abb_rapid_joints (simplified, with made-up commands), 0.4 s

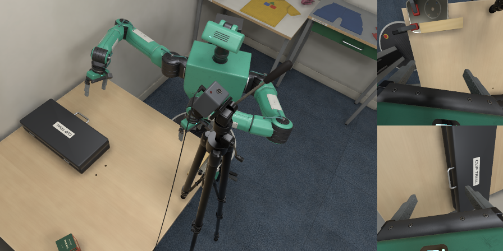R joints 91 122 -72 128 -89 87 -61, 299 -606 221, 33 -14 -93, 86 -37 36, 110. L joints 109 12 -90 108 -71 88 -31, 423 -60 226, -1 0 -100, 79 -61 -1, 110. Torso joints 473. Base. Camera 1241 -16 1418, -58 -4 -81, -22 97 11
T_ROB_R: MoveAbsJ [91.1,122.4,-72.0,127.7,-88.8,86.6,-61.3], v10, fine, tool0;
T_ROB_R: g_MoveTo 109.7;
T_ROB_L: MoveAbsJ [108.9,11.9,-89.8,108.5,-70.6,87.6,-31.2], v10, fine, tool0;
T_ROB_L: g_MoveTo 109.7;
Set_torso [473.5];
Set_base [0.0,0.0,0.0];

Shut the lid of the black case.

Stop;
